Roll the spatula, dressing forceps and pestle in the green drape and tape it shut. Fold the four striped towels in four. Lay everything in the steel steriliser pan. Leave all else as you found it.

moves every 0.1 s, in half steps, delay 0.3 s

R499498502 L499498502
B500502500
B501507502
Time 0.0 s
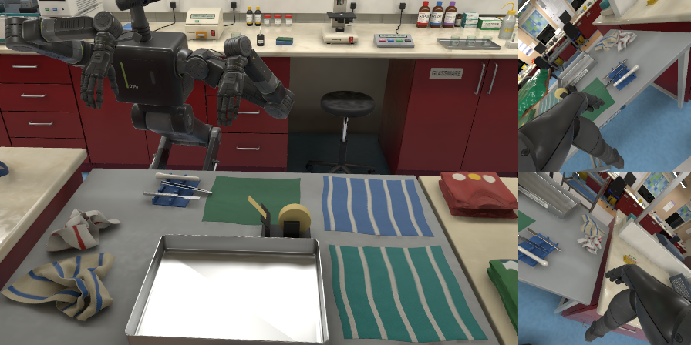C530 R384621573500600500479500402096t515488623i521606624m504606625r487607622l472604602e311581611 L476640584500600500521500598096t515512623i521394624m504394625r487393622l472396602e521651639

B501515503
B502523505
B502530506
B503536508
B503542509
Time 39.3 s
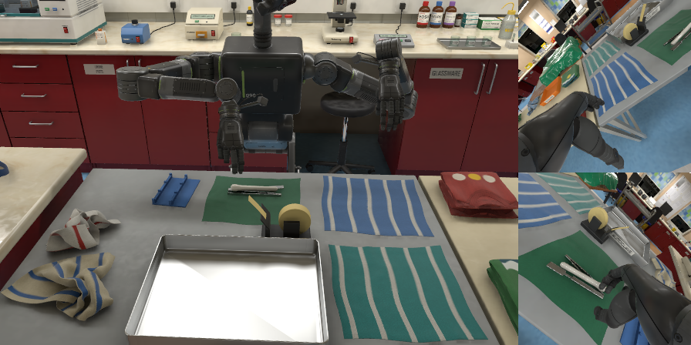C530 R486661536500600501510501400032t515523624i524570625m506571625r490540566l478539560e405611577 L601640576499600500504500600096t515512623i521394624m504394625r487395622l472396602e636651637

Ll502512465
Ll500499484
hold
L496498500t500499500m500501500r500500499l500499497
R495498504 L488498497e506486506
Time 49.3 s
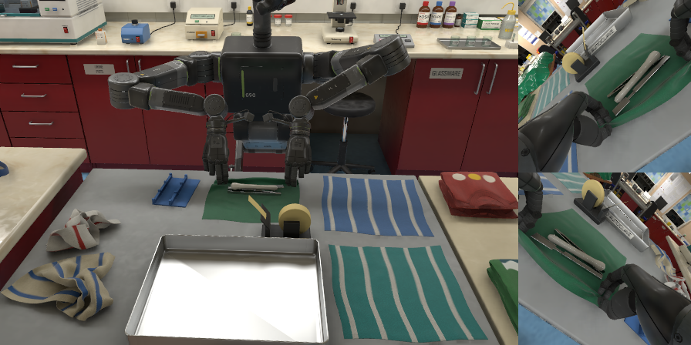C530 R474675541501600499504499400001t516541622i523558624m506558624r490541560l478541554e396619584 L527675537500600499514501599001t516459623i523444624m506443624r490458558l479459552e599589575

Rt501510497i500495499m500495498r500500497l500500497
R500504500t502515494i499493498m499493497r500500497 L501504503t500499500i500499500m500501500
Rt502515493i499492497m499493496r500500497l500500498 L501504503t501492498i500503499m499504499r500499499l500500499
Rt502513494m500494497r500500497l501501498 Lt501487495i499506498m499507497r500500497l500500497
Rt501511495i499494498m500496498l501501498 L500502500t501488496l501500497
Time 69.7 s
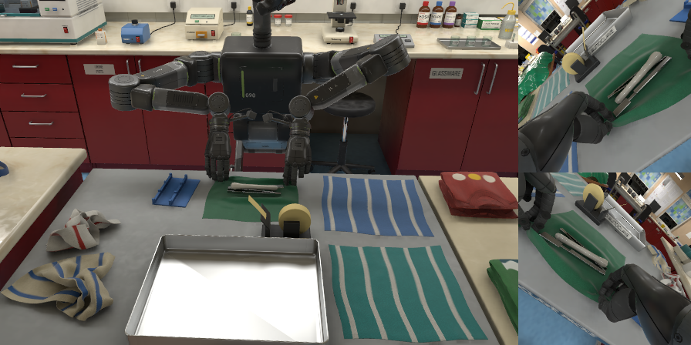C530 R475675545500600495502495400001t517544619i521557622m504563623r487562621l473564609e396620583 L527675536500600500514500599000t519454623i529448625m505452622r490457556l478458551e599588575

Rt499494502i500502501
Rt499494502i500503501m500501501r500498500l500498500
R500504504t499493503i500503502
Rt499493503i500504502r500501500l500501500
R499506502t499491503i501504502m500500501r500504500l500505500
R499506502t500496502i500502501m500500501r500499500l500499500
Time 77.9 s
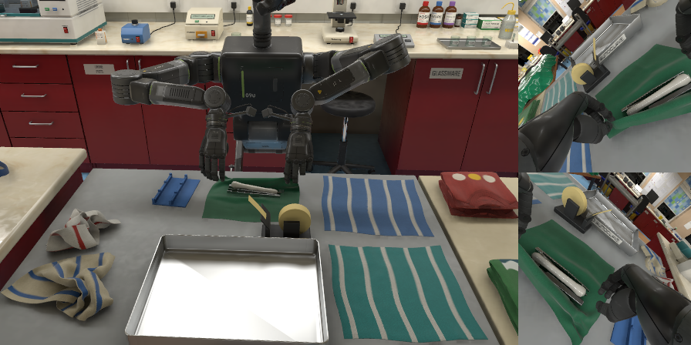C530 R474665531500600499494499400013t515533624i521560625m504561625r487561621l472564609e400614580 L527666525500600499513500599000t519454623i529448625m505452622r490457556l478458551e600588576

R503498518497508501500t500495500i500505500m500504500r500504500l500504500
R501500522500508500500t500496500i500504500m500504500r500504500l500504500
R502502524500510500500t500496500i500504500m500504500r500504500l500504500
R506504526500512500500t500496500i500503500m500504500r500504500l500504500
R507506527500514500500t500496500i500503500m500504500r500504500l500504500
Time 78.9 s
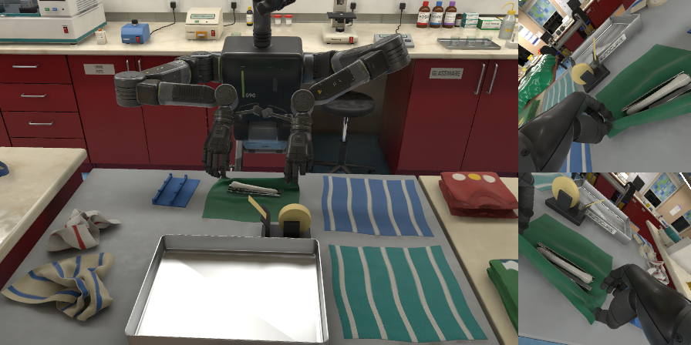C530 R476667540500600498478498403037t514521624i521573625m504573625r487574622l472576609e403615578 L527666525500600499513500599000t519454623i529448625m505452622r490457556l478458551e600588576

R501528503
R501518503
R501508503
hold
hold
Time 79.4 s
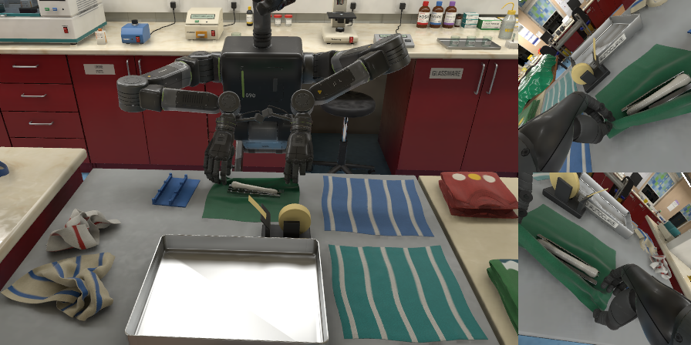C530 R476674541500600499474499403041t514519624i521575625m504575625r487576622l472577609e404619577 L527666525500600500513500599000t519454623i529448625m505452622r490457556l478458551e600588576

R499500502
R499502502
R499504502
R499506502
Rt501500500
hold
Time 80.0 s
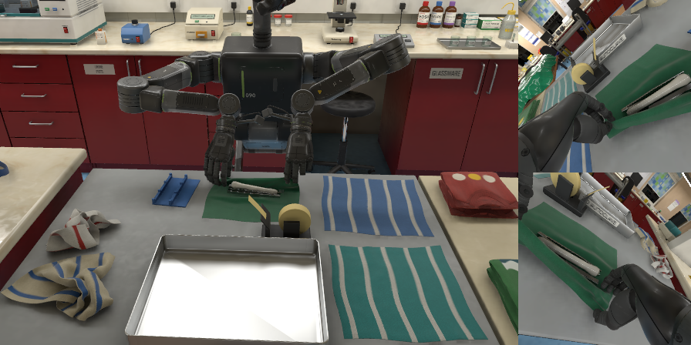C530 R476675542500600499475499403041t514519624i521575625m504575625r487576622l472577609e405619577 L527666525500600499513500599000t519454623i529448625m505452622r490457556l478458551e600588576

R500504500t501502500i500499500r500496500l500497500
Rt501508499i500496499m500498499r500494500l500494500
R500504500t502518497i500491499m500495499
R498504499t503528493i499487497m500493498
Rt503531489i499484496m501491498r500497500l501498500
R498502499t502517494m501492499r500495500l501496500
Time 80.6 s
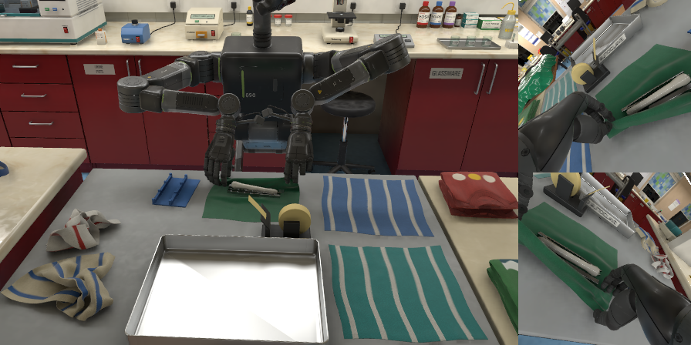C530 R476675542500600499475499403040t514519624i521574625m504574625r487572622l472574609e405620577 L527666525500600499513500599000t519454623i529448625m505452622r490457556l478458551e599588575

Rt500503500i500495499m500495500r500494500l500494500
R498502499t500496503i500497501m500498501r500495500l500494500
Rt499494504i500498501r500495500l500495500
R498504499500500500500t499492504i500500501m500500501r500496500l500496500
Rl500498500
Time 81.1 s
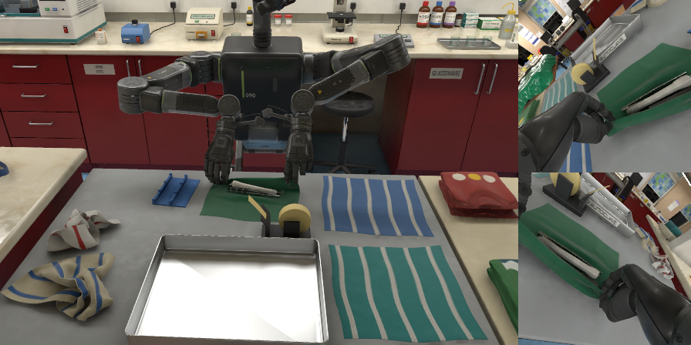C530 R476675541500600499475498403000t517547617i520561623m504563623r487565622l473568610e405620577 L527666525500600499513500599000t519454623i529448625m505452622r490457556l478458551e600588576

Rt500493502i501503501m500501501r500501500l500501500
R498506499t499489503i501505502m500502502r500504500l500504500
Rt499488503i501506502
R498504499t499492503m500503502r500499500l500499500
Rt500502500i499500500m500501500r500496500l500496500
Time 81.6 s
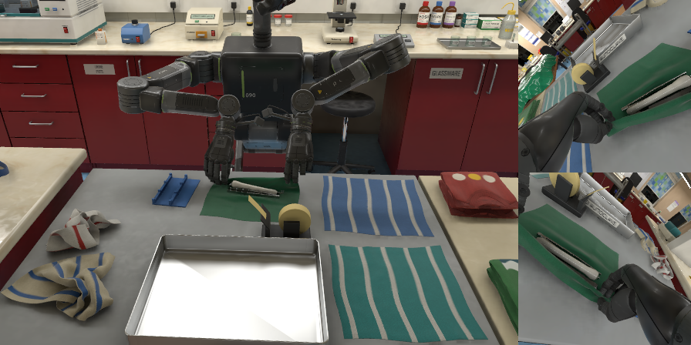C530 R476675540500600498475498403006t516539622i521559623m504561624r487561622l472563610e404620577 L527666525500600499513500599000t519454623i529448625m505452622r490457556l478458551e600588576

Rt501514496i499493498m500497499
R499506502t503525489i499486495m500493497r500497500
R498502499t504527486i500485494m500492497l500499500
Rt503523488i500486495m500494498l500498500
R498504499t503523488r500499500
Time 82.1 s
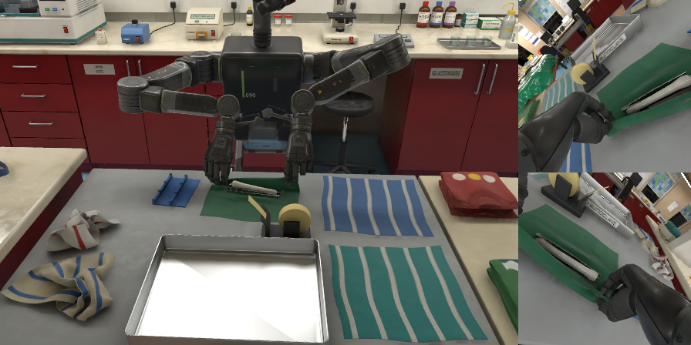C530 R476675539500600498475498403001t516543621i520558623m504560624r487560622l472562610e404620577 L527666525500600500513500599000t519454623i529448625m505452622r490457556l478458551e599588575

Rt503524487i499485494m500496498r500498500l500498500
R498504499i499484494m500495499r500497500l500498500
Rt503524487i499483494
Rm500495499l501498500
Rt504525486i497482493m501495498r500498500l501498500
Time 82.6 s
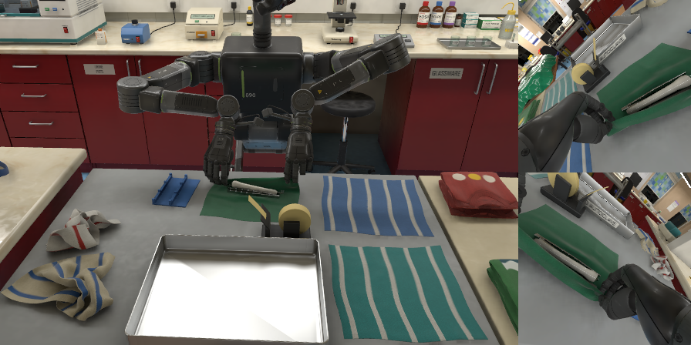C530 R476675539500600498475498403000t516546621i521558624m504556622r487557622l472559610e404620577 L527666525500600499513501599000t519454623i529448625m505452622r490457556l478458551e599588576

Rt504525486m501494498l500498500
hold
Ri500481492r500499500
Rt506526486i500481492m500493497l500499500
Rr500499500
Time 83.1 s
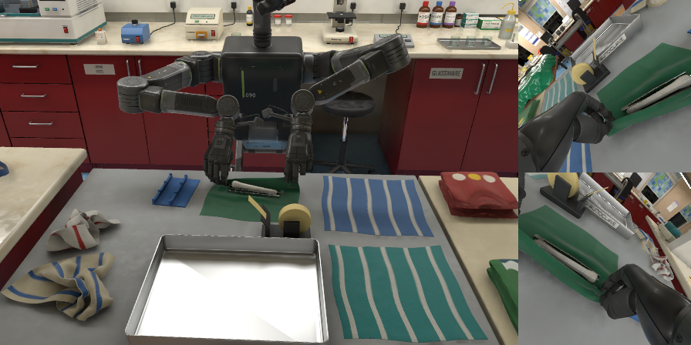C530 R476675538500600498475498403000t514547621i520558625m504555624r487554622l472556610e404620577 L527666525500600499513500599000t519454623i529448625m505452622r490457556l478458551e599588575

hold
Ri498480492m501492496r500499500l500499500
hold
hold
R499502502t506525485r500499500
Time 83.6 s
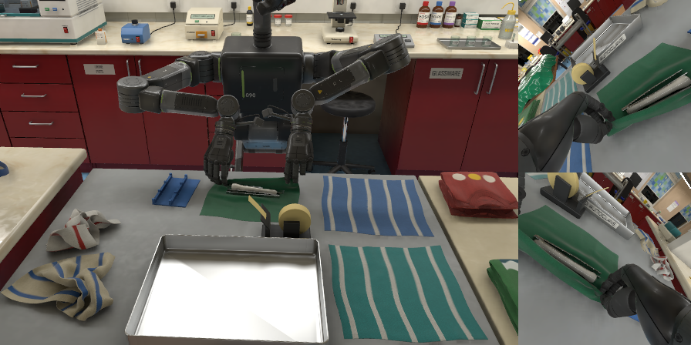C530 R476675539500600498475498403000t514548620i521558625m504555624r487552622l472554610e404620577 L527666525500600499513500599000t519454623i529448625m505452622r490457556l478458551e599588575

R499500502502498501500i498480491
R500494500502496501500 L499498502
R500488500500494500500i500479491 L497498501
R501482498500492500500t508525486
R500480496500490500500l501499500
R500480493500490500500 L499500502
R500482493500492500500 L499500502502500501500
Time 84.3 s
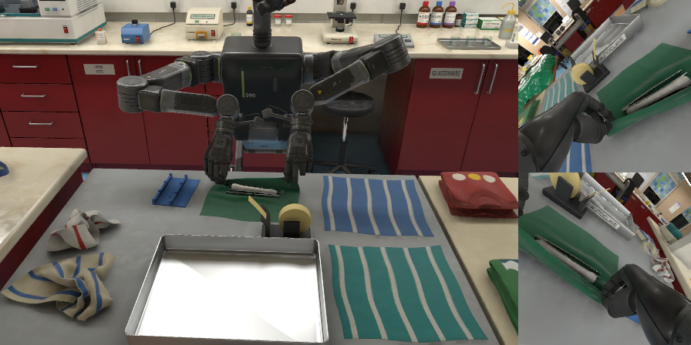C530 R476674538499600498478498403000t512548620i519559625m504556625r487551622l472554610e404619578 L527666525500600499513500599000t519454623i529448625m505452622r490457556l478458551e599588575

R501482491501492498500
R500484488501492498500 L500498500
R499486486502492501500
R500488484502492501500 L500500500
R499488481500492500500
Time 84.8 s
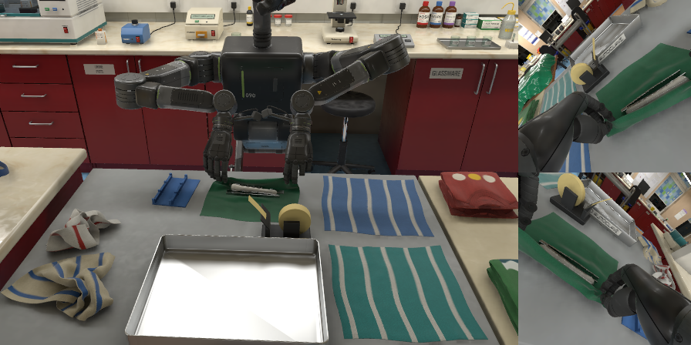C530 R476670536500600499484499401000t513549620i521558625m505555625r487551622l473553610e402617578 L527666525500600500513500599000t519454623i529448625m505452622r490457556l478458551e599588575

R498490480501492498500
R498492480501492498500 L499498502
R499494481500494500500
R499496486500496500500 L500498500
R499496490
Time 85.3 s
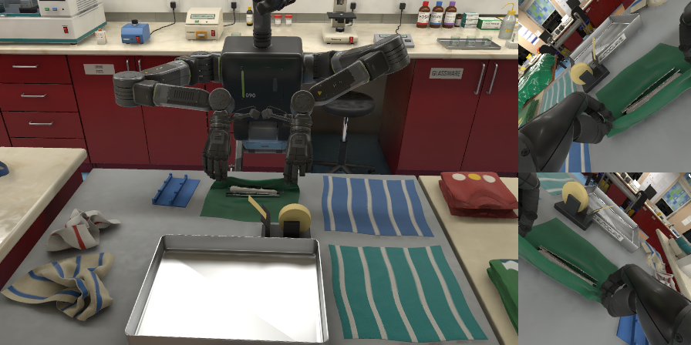C530 R476668532500600500491500400000t513549620i521558625m505555625r487551622l473553610e401615579 L527666524500600500513500599000t519454623i529448625m505452622r490457556l478458551e599588575

R500496496500498500500
L499498502
hold
hold
hold
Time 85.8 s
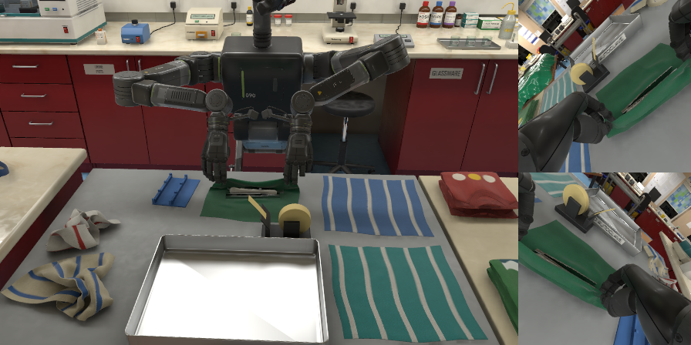C530 R475667528500600501495501400000t513549620i521558625m505555625r487551622l473553610e401615579 L527666524500600500513500599000t519454623i529448625m505452622r490457556l478458551e599588575

R498498499 L500498500
R499498497 L501500498
R497498494500498500500 L500500496e504508498
R498500492500496500500 L500500493e500510496
R497500489 L501500491e500510496
R496498486498496499500 L502500489498502499500e500510496
R496498486498496499500 L502500489e499512495
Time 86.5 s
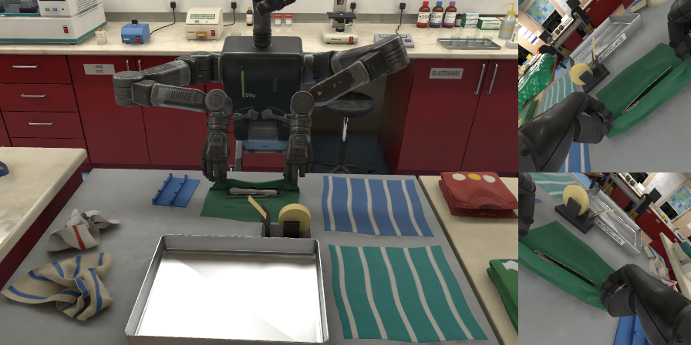C530 R475667527500600501496501400000t513549620i521558625m505555625r487551622l473553610e402615579 L527667524500600500513500599000t519454623i529448625m505452622r490457556l478458551e599588575

R496500486498496499500 L502502489e499512495
R498502487500496500500 L500504488e499510495
R498502487 L499502490e497512494
R498502487500498500500 L498502492e500514493
R499506490498498499500 L500506493e500516496
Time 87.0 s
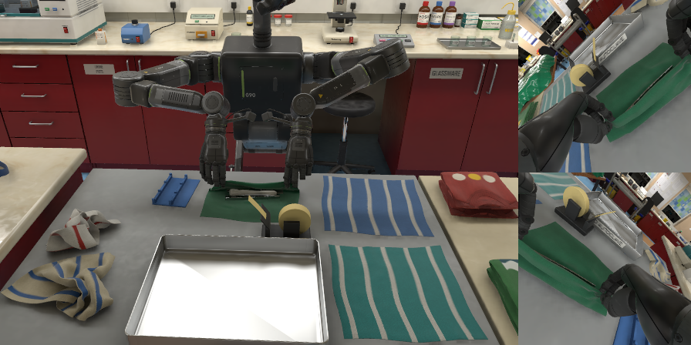C530 R475667524500600500500500400000t513549620i521558625m505555625r487551622l473553610e401616579 L527668520500600500514500599000t519454623i529448625m505452622r490457556l478458551e599591574

R499506490 L501508491e499514495
R499508490499498502500 L500508493e497514494
R499508490 L500508496e499514495
R500510493 L499508497e499514495
R499506495 L500504496e502512497
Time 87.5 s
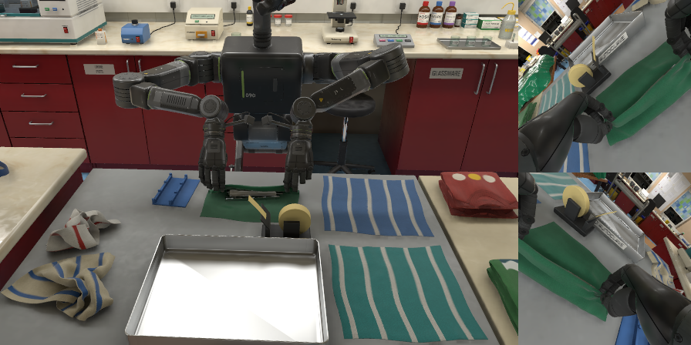C530 R474669521500600500501500400000t513549620i521558625m505555625r487551622l473553610e401617579 L527669518500600500514500599000t519454623i529448625m505452622r490457556l478458551e599594573

hold
R500500500
hold
hold
hold
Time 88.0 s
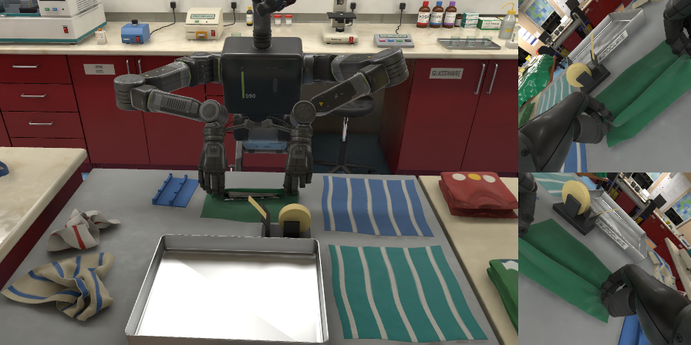C530 R474671518500600500502500400000t513549620i521558625m505555625r487551622l473553610e402618578 L527671517500600500514500599000t519454623i529448625m505452622r490457556l478458551e599597572

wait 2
Rt505516492i499484494m500494497r500502500l499502500 Lt500479489i492512494m500506496r500501502l500501501
Rt503499500i499493498m499499499r500505500l500505500 L500498500t497496498i494503498m501497501r500502505l501501503
Rt502488504i500499500m499503501r500507500l499507500 Lt496509502i496496500m501491503r501504507l501503506
Rt502486504i499500500l500506500 Lt496512502i498496499m500490503r500502507l501502507
Rt502486504i500501500m500503501 Lt495513502i497498499m500489503
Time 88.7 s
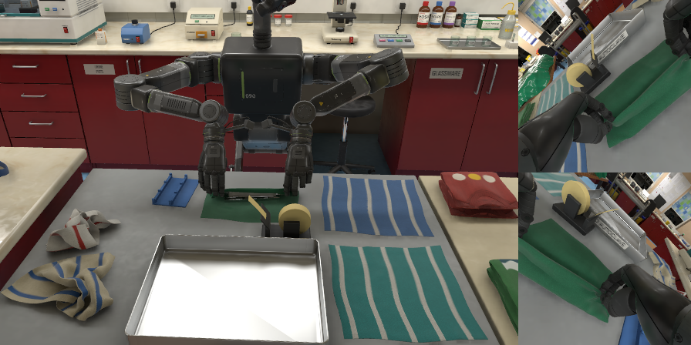C530 R474671518500600500502500400000t513549620i521558626m505555625r487552622l473554610e402618578 L527671517500600500514500599000t519454623i528447625m506452622r490457556l478458551e599597572

Rt500494501i500501500 Lt498506501r500499503
Rt500499500 Lt500501500i499499500m500499500
Rt500500499i500502500m500502500r500502500l500502500 Lt500502500i500497500m500498500r500500501
R500498500t500497500i500504500m500504500r500504500l500504500 Li501496501m500498500
Rt500497500r500504500
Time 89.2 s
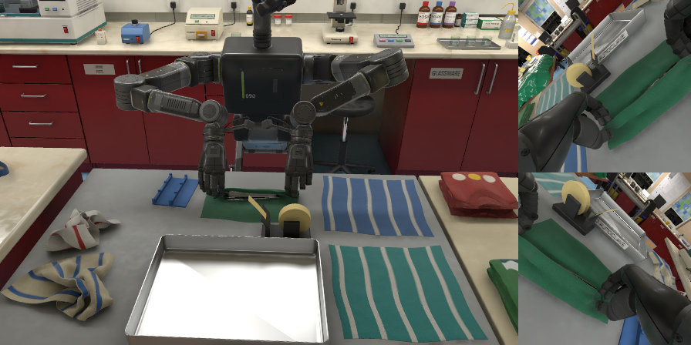C530 R474671518500600500502500400010t515533625i521558626m504558625r487559622l472561610e402618578 L527671516500600500514500599011t514466625i523442625m506440625r490460565l479461559e599597572

hold
Rt500498500i500502500m500502500r500502500l500502500 Lt500502500i500498500m500498500
R499496502
R500492500t500498500i500502500m500502500r500502500l500502500 L500494500
Rt500498500i500502500m500502500r500502500l500502500 L500492500t501502500i500498500m500498500
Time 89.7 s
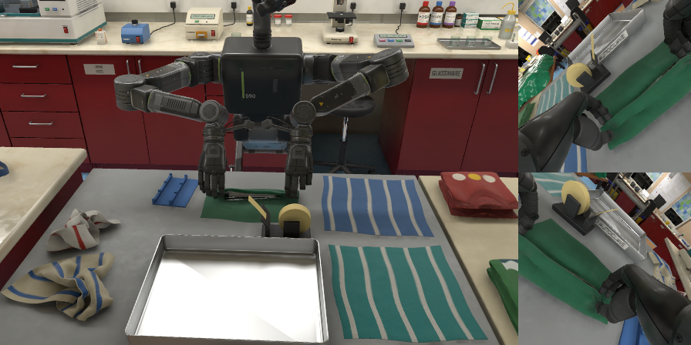C530 R474671518500600500502500400016t515531625i521562625m504562625r487563622l472565610e402618578 L527671516500600500514500599016t515468625i524438626m506438625r490460566l479461559e599597572

R500492500t500498500i500502500m500502500r500502500 L500490500
R499490502 L501488503t500502500m500498500
R499484502t500498500i500502500m500502500r500502500l500502500 L501480503t500502500i500499500
R501478503 L502472504t500502500i500498500m500498500
R501474503t500498500i500502500m500502500r500502500 L505464503t500502500
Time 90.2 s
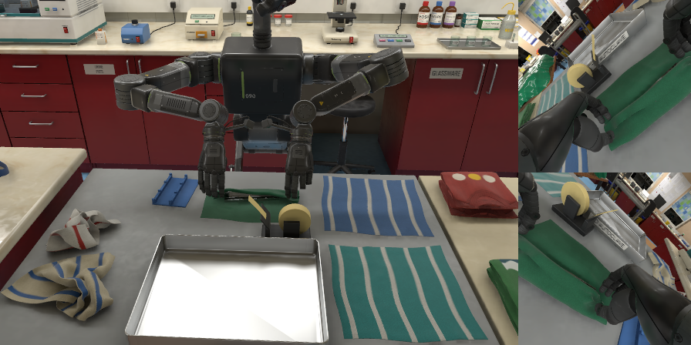C530 R474670518500600500502500400021t515529624i521565625m504565625r487566622l472568610e402618578 L527670516500600500514500599021t515471625i524435626m506435625r490460566l479461559e599596572

R501472505 L509458508t500502500i500498500m500498500
R501474505t500498500i500502500m500502500r500502500l501502500 L513454510500502500500t500502500
R505476507i500501500m500501500r500501500 L519454515m500499500
R508482509501502498500t500498500i500501500m500501500r500501500 L522456517500502500500t500502500i500498500m500498500
R515484511501504498500 L527458520500502500500m500499500e532492525
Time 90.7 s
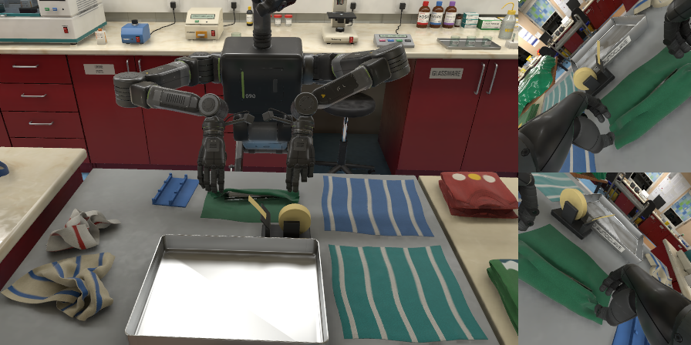C530 R474666518500600500502500400026t515526624i521568625m504568625r487568622l472570610e402615578 L528664517500600500514500599026t515474625i524432626m506432625r490460566l479461559e600593574

R518484513500504500500i500501500m500501500r500501500l500501500 L533460523m500499500
R526486515500504500500i500501500 L538460526500502500500m500499500
R531488518500504500500t501498500i500502500m500502500r500502500l500502500 L542464531500502500500t500501500i500499500m500498500
R535490520500504500500 L546468533
R537490519l500502500 L546472536503502499500t500502500i500499500
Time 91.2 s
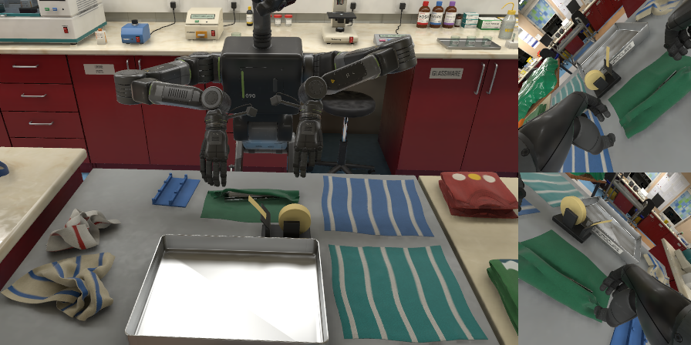C530 R477661520500600500500500400030t514524624i521569625m504569626r487570622l473572610e404613577 L534652521500600499516501599031t515476624i524430626m506430625r490460566l479461559e609588582

R537492519500502500500t500499500 L546476533
R533494519500502500500 L540480530500502500500
R526498515500502500500 L532486525500502500500
R519498511500502500500 L521490519500502500500
L510496510
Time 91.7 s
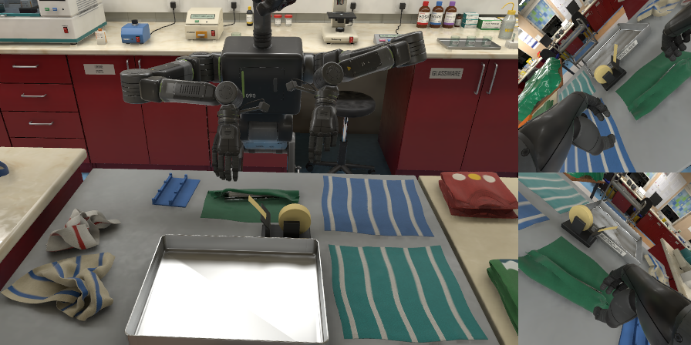C530 R485659524500600500497500400034t515522624i521571626m504571626r487572622l473574610e410611574 L544646529500600500517500599034t515478624i524429626m506429625r490460566l479461559e618588591

hold
L498498503
hold
hold
L499496502
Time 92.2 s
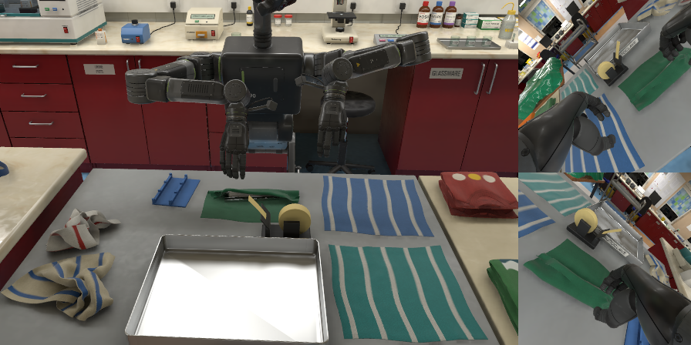C530 R489659526500600500496500400034t515522624i521571626m504571626r487572622l473574610e413611572 L550645532500600500518500598034t515478624i524429626m506429625r490460566l479461559e623589596

hold
R498498503
hold
R498498503
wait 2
R501498503498500499500
R505498503496500500500t500501500i500499500m500499500r500499500l500499500
R511498502491500499500
R515500502488498500500t500503500i500498500m500498500r500498500
R520502502486498501500t500505499i500497499m500498499l500498500
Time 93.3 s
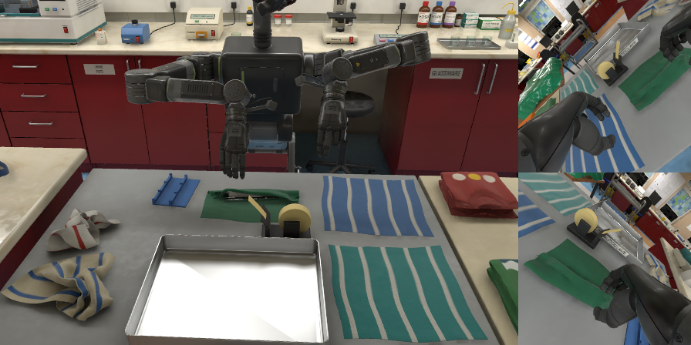C530 R489659527500600500496500400034t515522624i521571625m504571626r487572622l473574610e413611572 L550644532500600500518500598034t515478624i524429626m506429625r490460566l479461559e623589596

R520504502483498502500t500502500i500498500m500498500r500497500l500499500
R520506502481498501500t500503500i500498500m500499500r500498500l500497500
R520508502482498499500t500509498i500496499m500498499r500497500l500496500
R519508499482498499500t500501500i500499500m500499500
R517510498481500501500t500506498i500496499m500497499r500498500l500497500
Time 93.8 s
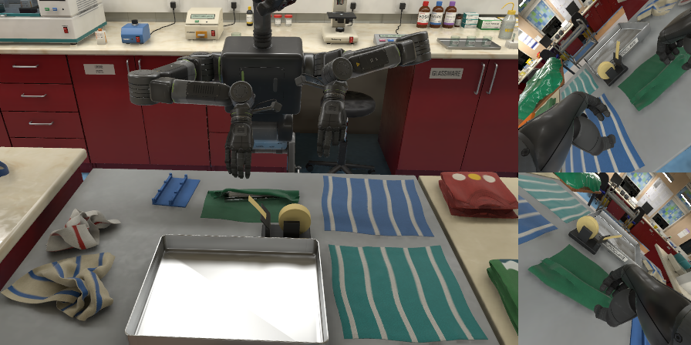C530 R493660526500599490497490401027t515526624i521568625m504569625r487569622l473572610e416612571 L550644532500600500518500598034t515478624i524429626m506429625r490460566l479461559e623589596

R516510500481500501500t500497501i500501501m500499501
R516512500481498501500t500501500i500499500m501500500r500497500l500497500
R514516499481498501500t501512497i500494499m500497499
R513520498481500501500t500502501i500496500m500495500r500497500l500497500
R510520499484500500500t500503500i500498500m500498500
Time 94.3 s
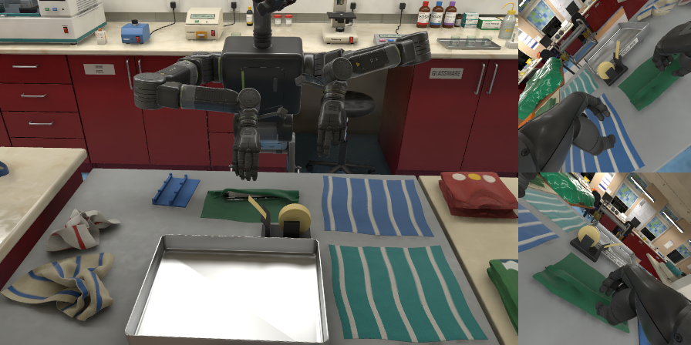C530 R498662525500597474498474403019t515532623i521564625m504566625r487566622l472567610e420614569 L550644532500600500518500598034t515478624i524429626m506429625r490460566l479461559e623589596

R508520498487500499500t501509497i500494498m500496499r500498500
R505516499489500498500t500498500i500501500m500501500
R503512499493500500500t500503499i500498500m500499500
R500506500496500500500t499492503i500503502m500500501
Rt500499500i500501500
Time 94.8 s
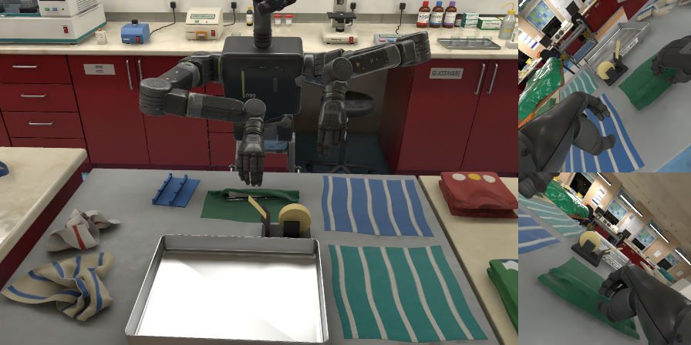C530 R502668524500592460499460408004t516541622i521558624m504561624r487562622l472564610e424619568 L550644532500600500518500598034t515478624i524429626m506429625r490460566l479461559e623589596

Rt501508498i500496499m500498500
Rt500497501i500501500m500499500
hold
Ri500503501
R498502503
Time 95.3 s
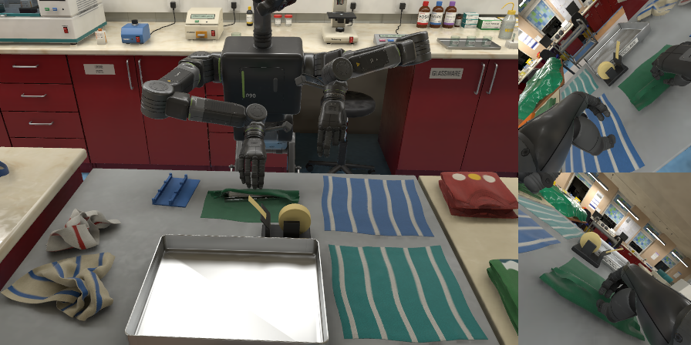C530 R502669523500591458499458409007t516538622i521559624m504561625r487561622l472564610e425620567 L550644532500600500518500598034t515478624i524429626m506429625r490460566l479461559e623589596

R498504503
R497506501
R497506501
R499506502
R499504502
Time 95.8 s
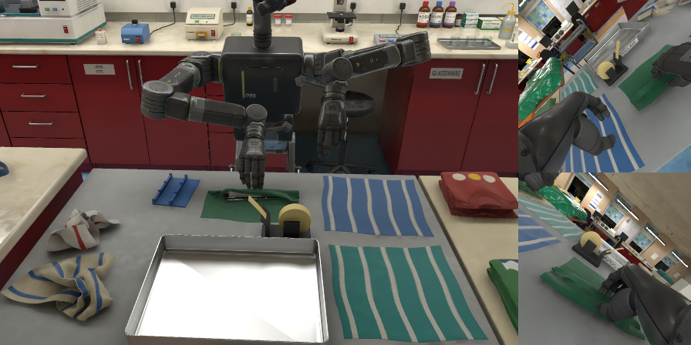C530 R502670523500591458499458409013t515533624i521561625m504560625r487561622l472564610e425620567 L550644532500600500518500598034t515478624i524429626m506429625r490460566l479461559e623589596

hold
hold
hold
R497500501502500501500t500499500m500501500r500501500
R498500499506500501500t499497500i500502500m500502500r500502500l500501500
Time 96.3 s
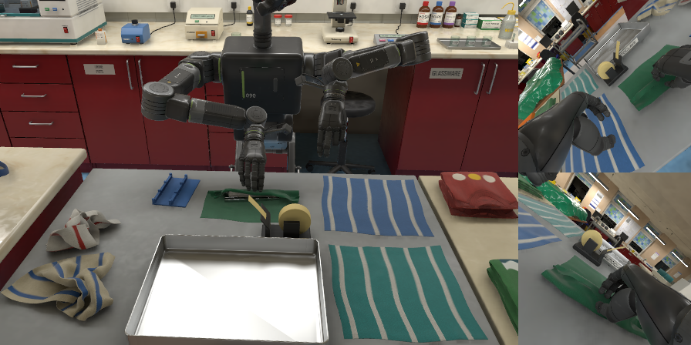C530 R502671523500591458499458409013t515533624i521561625m504560625r487561622l472564610e425621567 L550644532500600500518500598034t515478624i524429626m506429625r490460566l479461559e623589596

R498498496511500502500
R498498496513500501500t500496500i500503500m500503500r500503500l500503500
R499498495519500499500t500497500r500502500
R499498495522500499500t500496500i500502500m500503500r500503500l500503500
R498498492526500499500
R498500492528500500500i500502500m500503500r500502500l500502500
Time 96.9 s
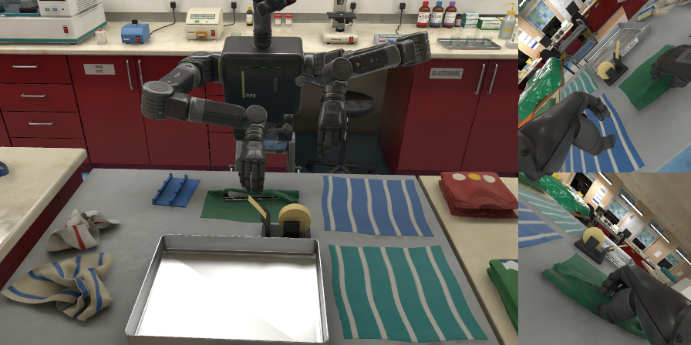C530 R502672523499593464499464407018t515530624i521563625m504563625r487563622l472565610e425620567 L550644532500600500518500598034t515478624i524429626m506429625r490460566l479461559e623589596

R498498492526500499500i500502500
R499498495523500500500t500498500i500503500m500503500r500503500l500503500
R499498495519500499500
R499500495513500498500t500497500i500503500m500503500r500503500l500503500
R498498496507500500500i500503500r500502500l500503500
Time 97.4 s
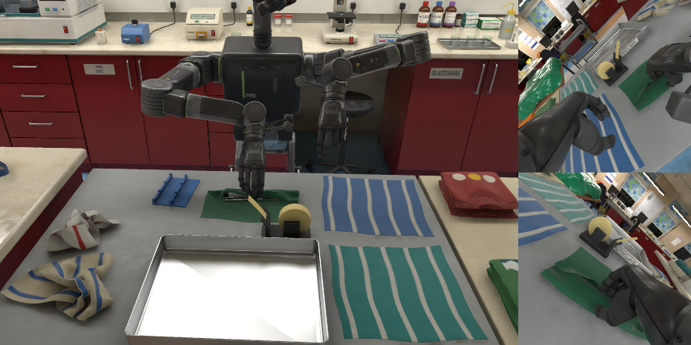C530 R502672521499599484499484401025t515526624i521566625m504567625r487567622l472569610e424618567 L550644532500600500518500598034t515478624i524429626m506429625r490460566l479461559e623589596

R498500496507500500500t501498500i500503500m500502500r500503500
R498498496506500501500t501497500i500503500m500503500r500503500l500503500
R499500495507500500500r500503500
R499500495510500499500t500497500i500503500m500504500r500503500l500503500
R499502495513500498500t500497500m500504500l500503500
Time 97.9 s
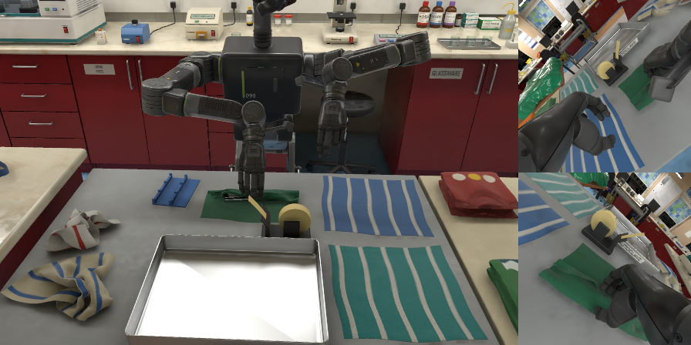C530 R502673520499600496499496400033t515523624i521571625m504571625r487572622l472573610e425618567 L550644532500600500518500598034t515478624i524429626m506429625r490460566l479461559e623589596

R498502496513500501500t500497500i500503500m500504500r500503500l500503500
R498500496513500501500t500497500i500503500l501503500
R498500496510500499500t500496500i500503500r500503500l501503500
R498500496507500500500
R497500498t500499500
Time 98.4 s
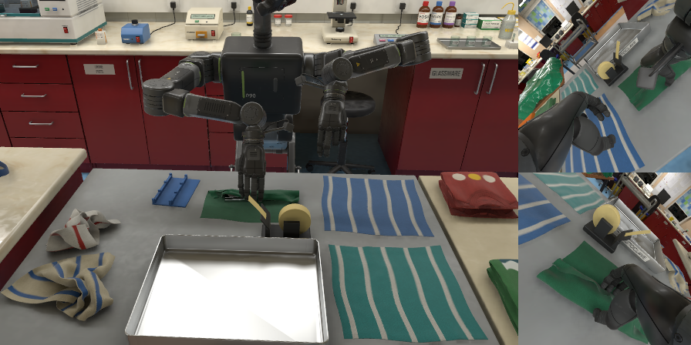C530 R502673519500600505499505400041t515519624i521575625m504576625r487576622l472577610e427618567 L550644532500600500518500598034t515478624i524429626m506429625r490460566l479461559e623589596

hold
hold
hold
R494496506501504498500t500498500i500502500m500503500r500502500l500502499
R491496508504508498500t500497500i500503500r500503500l500503499
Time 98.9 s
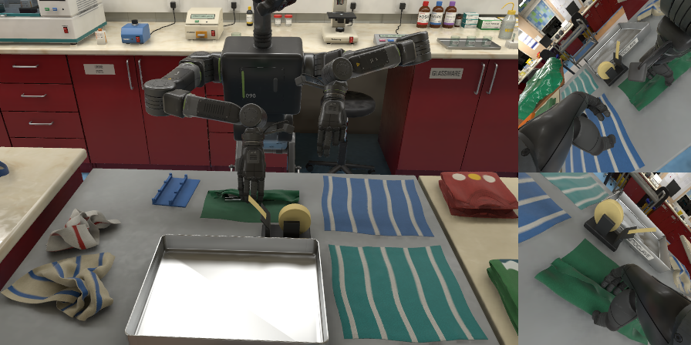C530 R502674518499599511499511401047t515516624i521578625m504577625r487578622l473580610e428618566 L550644532500600500518500598034t515478624i524429626m506429625r490460566l479461559e623589596

R491496511501506498500t500495500i500505500m500505500r500505500l500505500
R496498511496504500500t500498500i500502500m500502500r500502500l500502500
R498500511490502501500t500495500i500505500m500505500r500505500l500501501
R498502511486500501500t500498500i500502500m500502500r500502500l500502500
R497504510484500500500t500496500i500504500m500504500r500503500l500504500
R498504508486500501500t500499500i499500500m500500501r501500500l500501500
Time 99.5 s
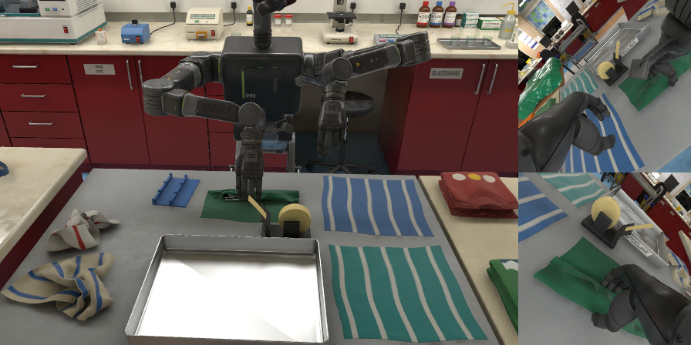C530 R501673520501599511495511401055t515512624i521582625m504582625r487583622l473585609e426618567 L550644532500600500518500598034t515478624i524429626m506429625r490460566l479461559e623589596

R500500504491500499500
R500500500t500503500i500497500m500497500r500497500
Rt500505500i500498500m500499499l500498500
R498498496t501509500i500496500m500498499r500494500l500494500
Rt500501500i501500500m500499500r500497500l500497499
